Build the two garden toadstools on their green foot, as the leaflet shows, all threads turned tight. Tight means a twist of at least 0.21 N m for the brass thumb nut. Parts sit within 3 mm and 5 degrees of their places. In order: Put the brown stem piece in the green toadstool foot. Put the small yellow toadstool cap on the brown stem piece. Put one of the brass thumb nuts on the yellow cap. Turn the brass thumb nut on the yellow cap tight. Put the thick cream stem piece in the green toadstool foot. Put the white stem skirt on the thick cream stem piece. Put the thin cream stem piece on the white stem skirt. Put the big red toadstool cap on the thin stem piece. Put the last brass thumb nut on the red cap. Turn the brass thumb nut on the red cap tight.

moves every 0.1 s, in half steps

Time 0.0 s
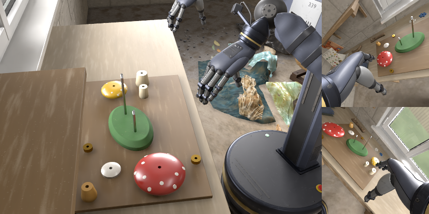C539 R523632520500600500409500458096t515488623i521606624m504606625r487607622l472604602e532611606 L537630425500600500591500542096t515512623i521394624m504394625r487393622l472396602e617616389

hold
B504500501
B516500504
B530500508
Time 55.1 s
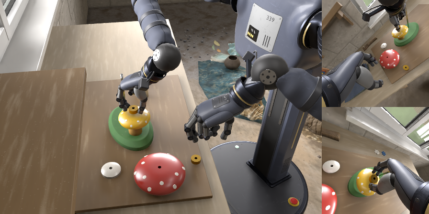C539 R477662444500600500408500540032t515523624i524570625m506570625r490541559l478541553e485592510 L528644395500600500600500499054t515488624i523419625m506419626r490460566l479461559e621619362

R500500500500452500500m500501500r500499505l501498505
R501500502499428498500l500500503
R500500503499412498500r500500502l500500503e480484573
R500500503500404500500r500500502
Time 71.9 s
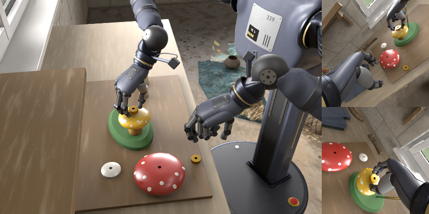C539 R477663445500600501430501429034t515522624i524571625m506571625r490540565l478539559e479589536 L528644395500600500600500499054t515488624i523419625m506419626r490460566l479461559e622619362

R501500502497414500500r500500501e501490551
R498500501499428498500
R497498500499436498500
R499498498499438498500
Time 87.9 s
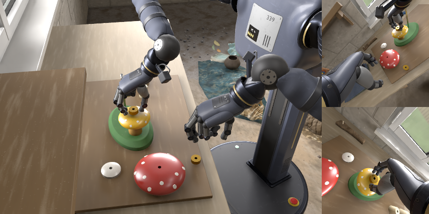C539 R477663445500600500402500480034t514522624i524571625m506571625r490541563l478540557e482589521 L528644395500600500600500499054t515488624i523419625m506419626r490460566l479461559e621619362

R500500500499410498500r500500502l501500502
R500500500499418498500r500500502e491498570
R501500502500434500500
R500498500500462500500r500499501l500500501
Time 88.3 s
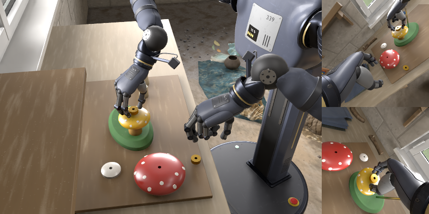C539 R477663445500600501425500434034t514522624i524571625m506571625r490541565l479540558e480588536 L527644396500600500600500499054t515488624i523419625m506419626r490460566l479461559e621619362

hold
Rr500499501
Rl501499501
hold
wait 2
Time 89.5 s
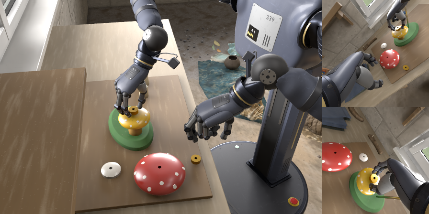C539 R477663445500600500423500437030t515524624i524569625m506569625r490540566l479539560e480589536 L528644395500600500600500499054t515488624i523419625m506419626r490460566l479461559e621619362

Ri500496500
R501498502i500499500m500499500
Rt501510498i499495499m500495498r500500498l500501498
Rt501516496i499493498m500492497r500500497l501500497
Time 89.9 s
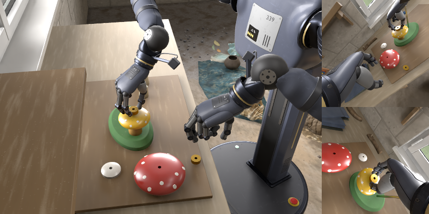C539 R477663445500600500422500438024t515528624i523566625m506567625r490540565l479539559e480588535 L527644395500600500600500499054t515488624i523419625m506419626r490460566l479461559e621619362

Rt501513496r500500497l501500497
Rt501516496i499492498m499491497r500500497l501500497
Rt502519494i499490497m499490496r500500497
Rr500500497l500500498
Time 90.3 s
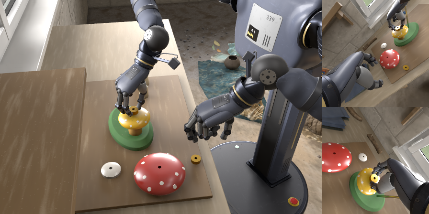C539 R478663445500600500422500438022t515529624i524566625m506566625r490540561l479539555e480588535 L528644395500600500600500499054t515488624i523419625m506419626r490460566l479461559e621619362

Rt502521493i499488497m500488496r500500497l500500498
R500498500500506500500l500500498
R500498500500514500500r500501497l500501498
R500500500500520500500
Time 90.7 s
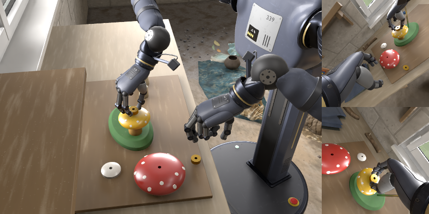C539 R477663444500600500418500443022t515529624i524565625m506566625r490540558l479540553e480589534 L528644395500600500600500499054t515488624i523419625m506419626r490460566l479461559e621619362

R500500500500522500500
R500500500500522500500t504525491i497488496m499487494r500501499l500501499
R498500501500522500500t505528490i497487496m499485494
R498500501500516500500t507531488i497485495m499483493r500501499l500501499
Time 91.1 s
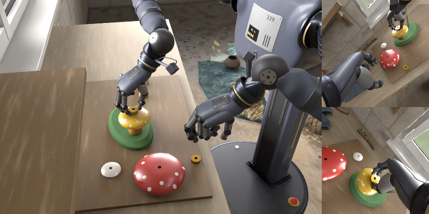C539 R478663444500600500410500457021t512529624i524564625m506566625r490541557l478541551e480589530 L528644395500600500600500499054t515488624i523419625m506419626r490460566l479461559e621619362

R500500503500508500500r500501499
Rt508531487r499502499
hold
hold
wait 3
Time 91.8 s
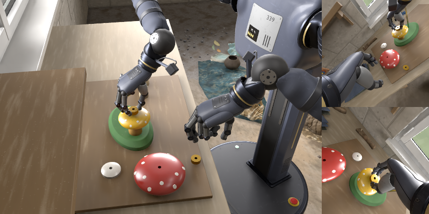C539 R478663444500600500409500458021t513529624i524564625m506566625r489543556l478542551e480589530 L528644395500600500600500499054t515488624i523419625m506419626r490460566l479461559e621619362

R498500501501508502500t509530487e504492489
R498500501501516502500
R498498501500518500500
R498498501500518500500
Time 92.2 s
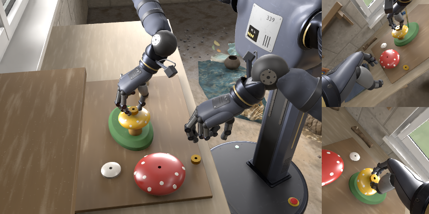C539 R477663444500600500405500468021t513529624i524564625m506566625r489543556l478542551e481588527 L528644395500600500600500499054t515488624i523419625m506419626r490460566l479461559e621620362

hold
R500500503500504500500
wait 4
Rt509531487i497484494
hold
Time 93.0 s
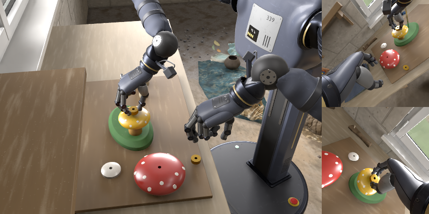C539 R477663444500600500404500471021t514529623i524564625m506566625r489543556l478542551e481588526 L528644395500600500600500499054t515488624i523419625m506419626r490460566l479461559e621620362

hold
R498500501500510500500
R498500501500520500500
R500500503500524500500
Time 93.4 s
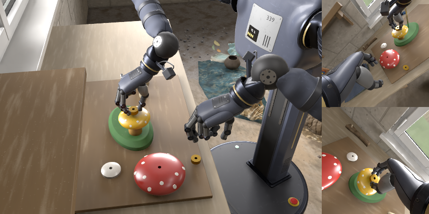C539 R477663444500600500403500477021t514529624i524564625m506565625r489543556l478542551e481589524 L528644395500600500600500499054t515488624i523419625m506419626r490460566l479461559e621620362

R500500503500522500500
R500500503502514499500
Rt510531487
R500500503500502500500
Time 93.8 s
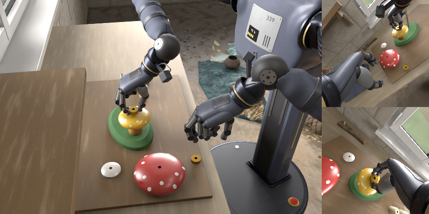C539 R477663444500600500401500487021t514529624i524564625m506565625r489543556l478542551e482589522 L528644395500600500600500499054t515488624i523419625m506419626r490460566l479461559e621620362

hold
hold
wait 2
R500500503500510500500
R500500503500518500500t511531487e506494482
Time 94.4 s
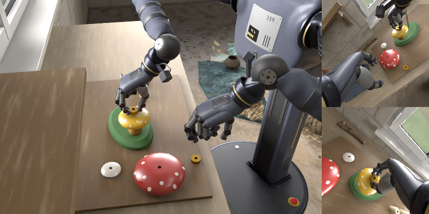C539 R477663444500600500401500489021t514529624i524564625m506565625r489543556l478542551e482589521 L528644395500600500600500499054t515488624i523419625m506419626r490460566l479461559e621620362

R500500503500522500500
R500500503500522500500
R500500503502514499500
hold
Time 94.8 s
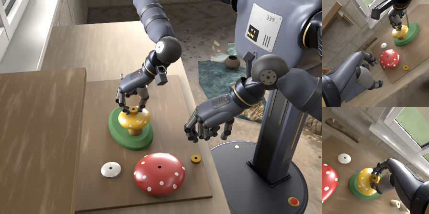C539 R477663444500600500400500502021t514529624i524564625m506565625r489543556l478542551e483589518 L528644395500600500600500499054t515488624i523419625m506419626r490460566l479461559e621620362

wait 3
Rt512531487
hold
hold
R500500503500510500500
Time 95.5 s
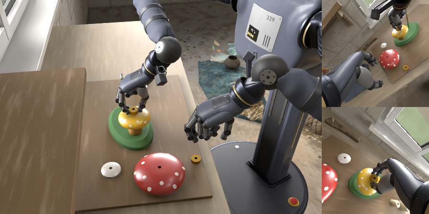C539 R477663444500600500400500502021t514529624i524564625m506565625r489543556l478542551e483589518 L528644395500600500600500499054t515488624i523419625m506419626r490460566l479461559e621620362

R500500503500516500500
R500500503500518500500
R501498502500518500500
R500498503500512500500
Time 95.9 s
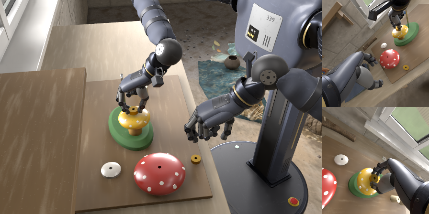C539 R477663444500600500401500513021t514529624i524564625m506566625r489543556l478542551e483590515 L528644395500600500600500499054t515488624i523419625m506419626r490460566l479461559e621620362

R500500503
Rt513532487i497483494
hold
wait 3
R500500503500510500500
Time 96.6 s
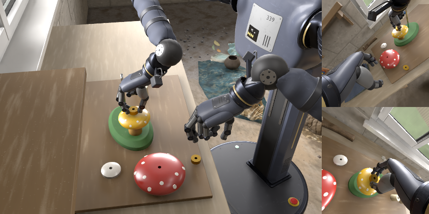C539 R477663444500600500401500515021t515529624i525564625m506565625r489543556l478542551e484590515 L528644395500600500600500499054t515488624i523419625m506419626r490460566l479461559e621620362

R500500503500516500500
R501500502500512500500
hold
hold
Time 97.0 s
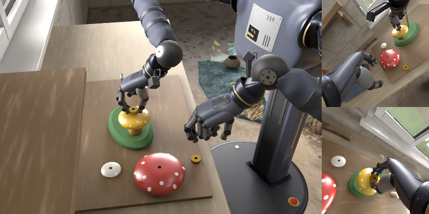C539 R477663444500600500402500521021t514529624i525564625m506566625r489543556l478542551e484590514 L528644395500600500600500499054t515488624i523419625m506419626r490460566l479461559e621620362

hold
Rt514532486i495483493
hold
hold
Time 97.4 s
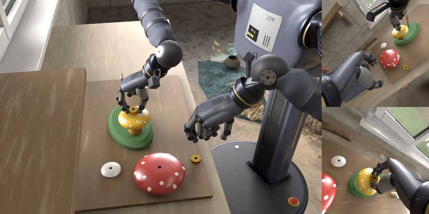C539 R477663444500600500402500521021t515529624i524564625m506566625r489543556l478542551e484590514 L528644395500600500600500499054t515488624i523419625m506419626r490460566l479461559e621620362

Rt508517495i498491497m500491497
Rt498500500i501500500m501500500
R501498504t492497500i502502500m500502500
Rt493496500i501503500m500503500
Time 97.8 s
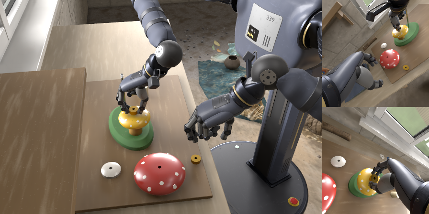C539 R477663444500600500402500522024t518527624i525565625m506567626r489543556l478542551e484590514 L528644395500600500600500499054t515488624i523419625m506419626r490460566l479461559e621620362

Rt496497500i500504500m500503500
Rt498495500i499506500m500504500r500499502l500499501
Ri499504501r501497503l501497503
Rt500498500i499502500r500499505l501498505
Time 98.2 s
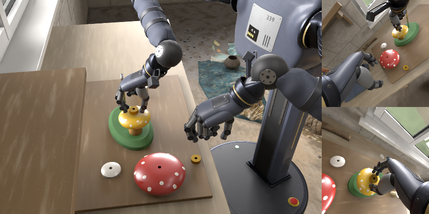C539 R477663445500600500402500522035t514522624i524571625m506572626r490541558l478539553e484590514 L528644395500600500600500499054t515488624i523419625m506419626r490460566l479461559e621620362

Rr500499504l501499503
Rl500500502
Rr500500502l500500502
Rr500500502
Rr500500502l501500502
R500488500r500500502l501500502
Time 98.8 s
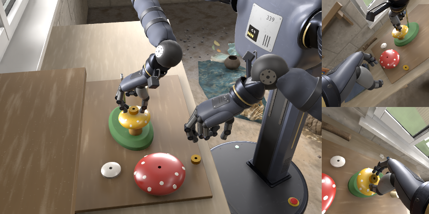C539 R477663445500600500402500522035t515522624i524571625m506572626r490541563l478539557e484590514 L528644395500600500600500499054t515488624i523419625m506419626r490460566l479461559e621620362

R501466502r500500502
R505456503499494498500r500500502l500500501
R508462506496484501500l500500501e499472524
R513472513493476501500
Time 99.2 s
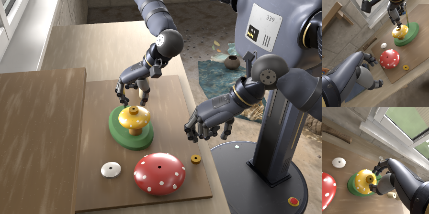C539 R478655445500600499401500516035t515522624i524571625m506572626r490541566l479539559e484586517 L528644395500600500600500499054t515488624i523419625m506419626r490460566l479461559e621620362

R517478517492470499500
R517484520492466499500t500491500i500509500m500509499
R518486522492466499500t500484500i500516500m500516499
R519488526492466499500m500513500
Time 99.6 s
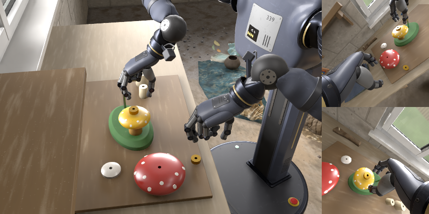C539 R482651449501600492400500492052t515514624i524580625m506581625r490541566l479539560e482583529 L528644395500600500600500499054t515488624i523419625m506419626r490460566l479461559e621620362

R517490527490464498500i500507500e495496569
R514490530490464498500
R514492533490466498500
R514496535492466496500
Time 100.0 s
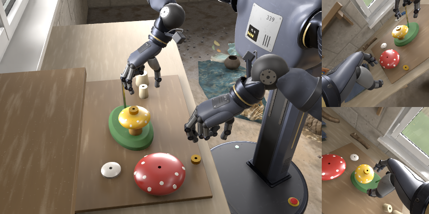C539 R486649455505599486406500466066t515506624i524587625m506587625r490541566l479539560e481584545 L528644395500600500600500499054t515488624i523419625m506419626r490460566l479461559e621619362

R512498537492464496500
R511498538492464494500
R509500539492466494500
R508502540492466494500
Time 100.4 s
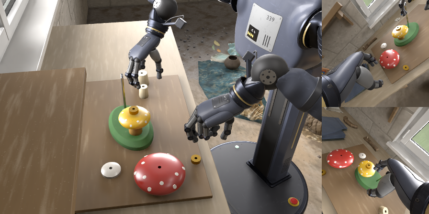C539 R489649463513598483419500442066t515506624i524587625m506587625r490541566l479539560e483589564 L528644395500600500600500499054t515488624i523419625m506419626r490460566l479461559e621619362

R508504540492466494500
R506506542494464492500e527518574
R506508545495464494500e531514568
R503508547495466494500
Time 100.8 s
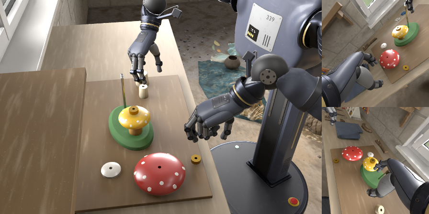C539 R490650473522596482437500422066t515506624i524587625m506587625r490541566l479539560e488593580 L528644395500600500600500499054t515488624i523419625m506419626r490460566l479461559e621620362

R504510549495466491500
R501512551495464491500
R499516552496464493500
R499518555496464493500
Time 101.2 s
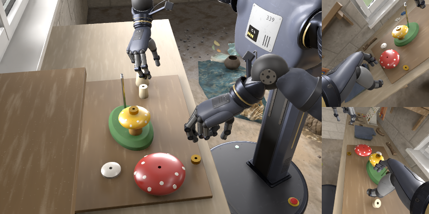C539 R491653484532594486459500409066t515506624i524587625m506587625r490541566l479539560e495599592 L528644396500600500600500499054t515488624i523419625m506419626r490460566l479461559e621620362

R497522559496464493500
R494526565498464491500
R491530570498464491500
R486538577498464491500
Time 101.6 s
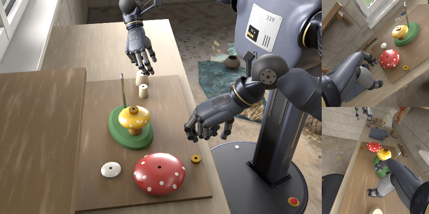C539 R490658498541591494484500401066t515506624i524587625m506587625r490541566l479539560e500604599 L528644395500600500600500499054t515488624i523419625m506419626r490460566l479461559e621620362

R480548582501466492500
R470554580499472493500e505510506
R462560570501480494500e499508498
R462554555500488497500e490508491
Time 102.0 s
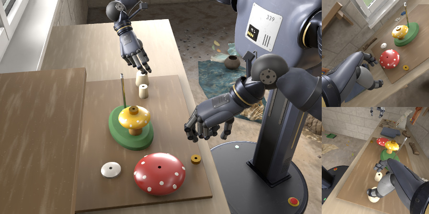C539 R484669516547588502505500400066t515506624i524587625m506587625r490541566l479539560e502607600 L528644396500600500600500499054t515488624i523419625m506419626r490460566l479461559e621619362

R466542534502492499500e487504487
R477526516
R491512505
hold
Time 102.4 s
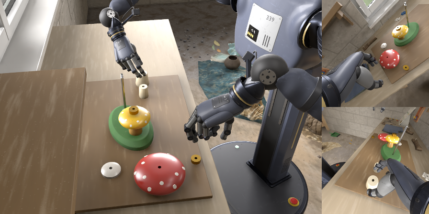C539 R479676521547588504508500400066t515506624i524587625m506587625r490541566l479539560e500608598 L527644395500600500600500499054t515488624i523419625m506419626r490460566l479461559e621620362

hold
hold
hold
hold
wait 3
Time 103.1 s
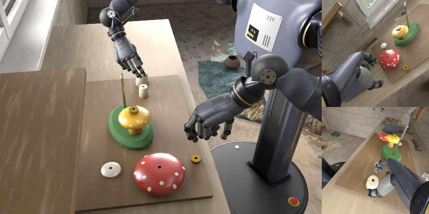C539 R479676521547588504508500400066t515506624i524587625m506587625r490541566l479539560e500608598 L528644395500600500600500499054t515488624i523419625m506419626r490460566l479461559e621620362

R500518500
R497536500t500506500i500495500m500496500
R497540500i500494500m500495500
R500534500t500506500i500494500m500495500
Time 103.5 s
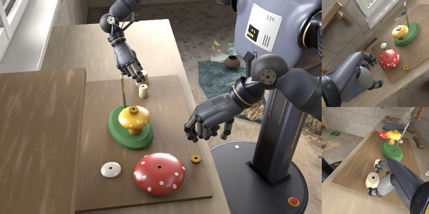C539 R479683520547588504508500400057t515511624i524582625m506583625r490541566l479539560e498609597 L527644395500600500600500499054t515488624i523419625m506419626r490460566l479461559e621620362

R503520500t501505500i500498500m500498500
R500506500t501514499i499494500m500494499r500500498l500501498
Rt500503500i500498500m500498500r500499500l501500500
R500500500t500501500i500497500m500497500l500500501
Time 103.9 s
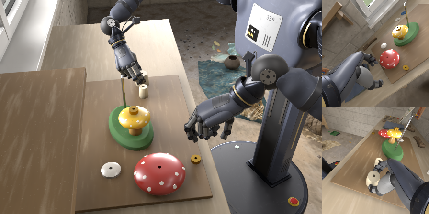C539 R479684521547588504508500400045t515518624i523578625m506579625r490540565l479539559e498610596 L528644396500600500600500499054t515488624i523419625m506419626r490460566l479461559e621620362

Rt500496500i500490500m500490500r500500501l500500501
Rt500505500i500497500m500497500
Rt501519497i499493499m500494498r500501498l501500498
Rt503533491i499490497m500491496r500500497l501500497
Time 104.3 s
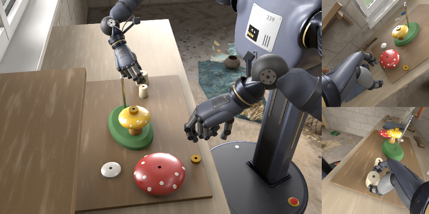C539 R479684521547588504508500400040t515520624i523575625m506575625r490541565l479539559e498610596 L528644396500600500600500499054t515488624i523419625m506419626r490460566l479461559e621620362

Rt503533490i499486496m500487495r500500497
Rt503533490i498482496m499483495r500500497l501500497
Rt503532490i498481496r500500497
Rr500500497l500500498
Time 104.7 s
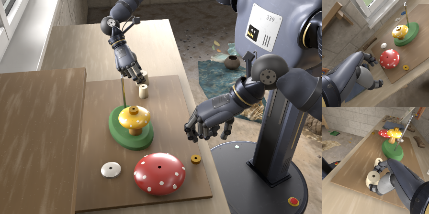C539 R479684520547588504508500400039t515521624i523574625m506575625r490540561l479539555e498610596 L528644395500600500600500499054t515488624i523419625m506419626r490460566l479461559e621620362

Rr500500497l500500498
hold
Rt503533489r500501498l500501498
hold
R500502500
Rm500484495r499501498l500501499
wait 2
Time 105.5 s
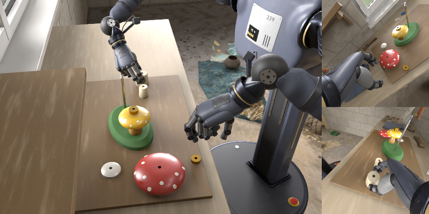C539 R479684520547588504508500400039t515521624i524574625m506575625r490541557l478541552e498610596 L528644395500600500600500499054t515488624i523419625m506419626r490460566l479461559e621620362

R500482497500502500500i498483496r500502499l500501499
R499458493500504500500
R495434481500512500500
R493418470500520500500
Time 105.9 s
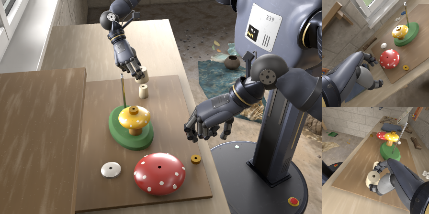C539 R478677518547588502504500400039t515521624i523574625m506575625r490543556l478542551e500608598 L527644396500600500600500499054t515488624i523419625m506419626r490460566l479461559e621620362

R492412462500524500500
R490410456500526500500e508478506
R489412452500526500500e500476497
R488414448500524500500e494478492
